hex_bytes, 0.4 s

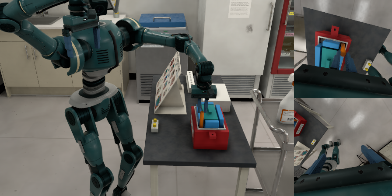R -225 309 976, 0 100 0, -63 0 -78, 110. L 244 678 1176, 0 100 0, -100 0 7, 17. Base. Camera 880, -1 46 89, 100 2 0

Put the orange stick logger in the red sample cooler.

800800800800800800000801800891800800800E88800800800
